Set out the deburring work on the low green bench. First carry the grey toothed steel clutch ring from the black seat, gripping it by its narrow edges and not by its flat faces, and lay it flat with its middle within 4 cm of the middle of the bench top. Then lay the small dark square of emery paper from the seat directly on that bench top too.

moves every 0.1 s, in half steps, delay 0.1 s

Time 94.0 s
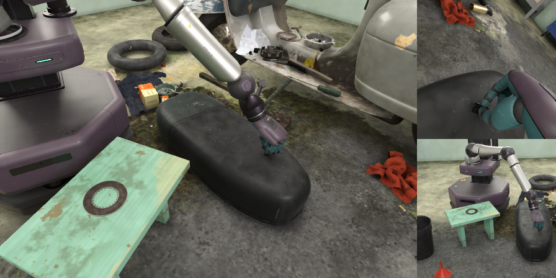C540 R549639403499600501589501454000t515540623i517553623m506545563r490542556l478541551e459528425

R491476496t501513496l500501500
R489454496
R485424494498500495500t502513495i502489495
R474406490498500488500t502513495i502488495
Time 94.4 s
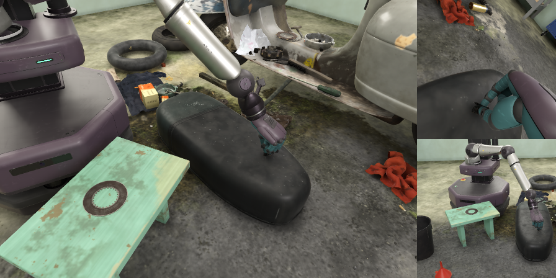C540 R548636403499600501588501453000t515541623i517554624m506545563r490543556l478542551e458522426

R455390484497500480500
R436384477497500471500
R418386469496500462500
R405392462495500457500
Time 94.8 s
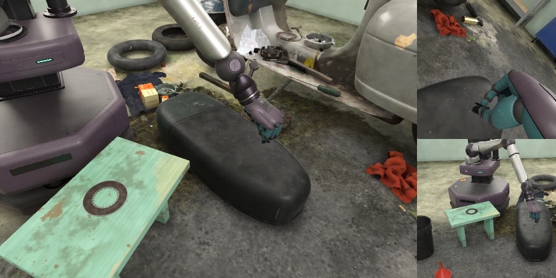C540 R541619400511599499588490454000t515541623i518554624m506545563r490543556l478542551e452505437

R393402455493502458500
R386410452492502460500
R380422450490502470500e458472561
R378432449491502479500e464466535
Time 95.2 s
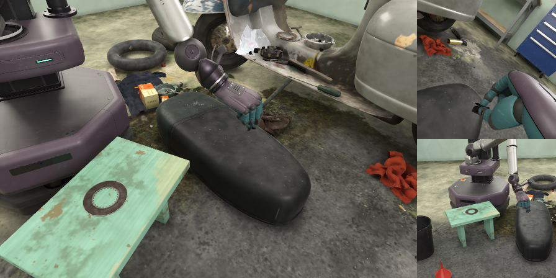C540 R525603393533594496583469454000t515541623i518554624m506545563r490543556l478542551e444497451

R377442447491502490500e471460514
R373452445494502500500e474450494
R371460444493500506500e478448480
R369468446496500511500e480446470
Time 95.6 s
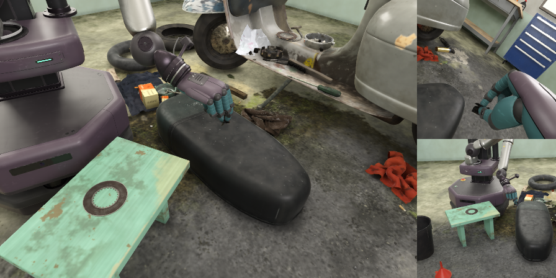C540 R505593384538592491581462455000t515541623i518554624m506545563r490543556l478542551e439490452

R370478444497500518500e483442457
R370486442500502526500e482438443
R372500443506502535500e484436427
R373512441508502540500e487442415
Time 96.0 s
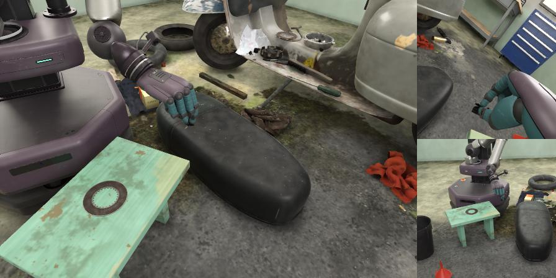C540 R484590375529595489584470455000t515541623i518554624m506545563r490543556l478542551e437480444

R378532443512500539500e502462408
R388550447513500537500
R407568457512500530500
R431576468510500523500
